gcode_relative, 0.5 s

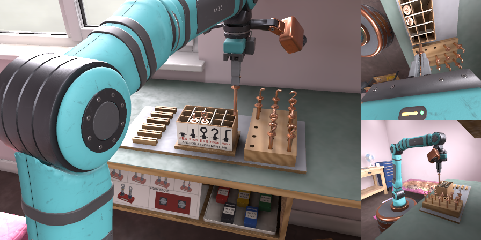R 714 -194 239, 0 -1 -100, 100 -9 0, 5. Base. Camera -89 -241 613, 82 21 -53, 21 -98 -6

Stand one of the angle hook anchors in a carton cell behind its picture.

G91 G1 X-4.6 Y4.6 Z-8.6 A0.0 B0.0 C0.0 S0.0
